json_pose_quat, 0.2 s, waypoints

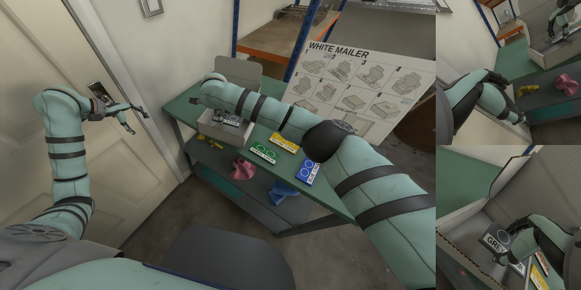R 570 98 93, -1 -2 -100, 97 -23 -1, 50, tips 13 8 104, 18 70 105, 3 71 105. L 447 395 121, 3 -35 -94, -99 12 -8, 68, tips 12 1 104, 18 -80 106, 3 -80 105. Base. Camera 140 21 501, 57 15 -81, 21 -98 -3
{"right": {"position": [0.570, 0.098, 0.093], "rotation": [0.002, 0.783, 0.622, -0.010], "gripper": 0.050, "thumb": [0.013, 0.008, 0.104], "index": [0.018, 0.070, 0.105], "middle": [0.003, 0.071, 0.105]}, "left": {"position": [0.447, 0.395, 0.121], "rotation": [0.106, 0.646, -0.743, 0.142], "gripper": 0.068, "thumb": [0.012, 0.001, 0.104], "index": [0.018, -0.080, 0.106], "middle": [0.003, -0.080, 0.105]}, "base": [0.000, 0.000, 0.000]}

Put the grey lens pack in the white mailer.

{"right": {"position": [0.586, 0.104, 0.022], "rotation": [0.001, 0.788, 0.615, -0.001], "gripper": 0.036, "thumb": [0.014, 0.023, 0.103], "index": [0.018, 0.059, 0.104], "middle": [0.003, 0.065, 0.104]}, "left": {"position": [0.447, 0.394, 0.122], "thumb": [0.012, 0.002, 0.105], "index": [0.018, -0.081, 0.105]}}
